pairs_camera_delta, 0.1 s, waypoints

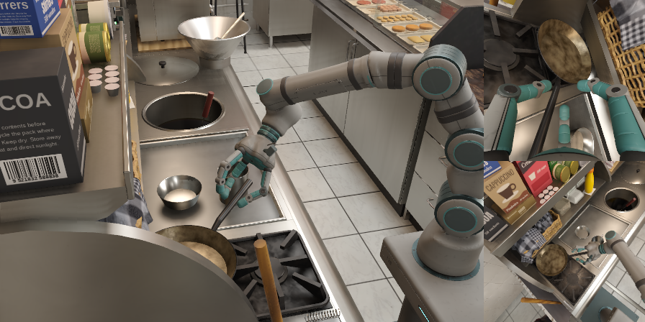R -32 90 1267, -54 83 -17, -83 -49 25, 58, tips 0 -39 179, 33 20 179, -33 19 179. Camera 1840, 0 -82 -57

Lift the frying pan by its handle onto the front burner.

position x=+0 y=+1 z=+1 rotation rx=+0.1 ry=+0.0 rz=+0.0 grip=+1 thumb thumb_x=+0 thumb_y=+0 thumb_z=+0 index index_x=+0 index_y=+0 index_z=+0 middle middle_x=+0 middle_y=+0 middle_z=+0
